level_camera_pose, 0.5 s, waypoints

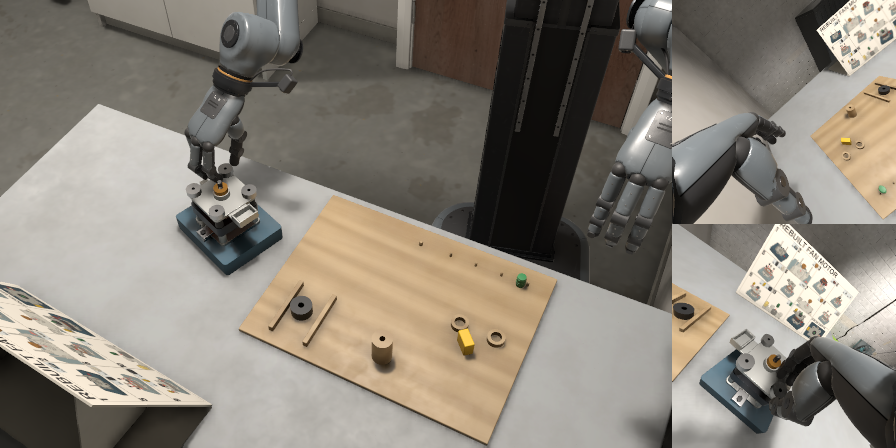R -220 917 892, 0 100 0, -67 0 -74, 28, tips 17 25 123, 26 69 125, 6 69 124, -13 40 67. L 333 722 626, 0 100 0, 56 0 83, 96, tips 17 13 122, 29 -106 123, 6 -107 125, -18 -107 121. Base. Camera 1038, -3 77 64, 100 3 0
R445729473500600500433500426028t500500500i500500500m500500500r500500500 L583681406500600500556500583096t500500500i500500500m500500500r500500500 B500500500

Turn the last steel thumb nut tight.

R445730473500600500433500426018t500505500i500495500m500495500 L583681406500600500555500583096
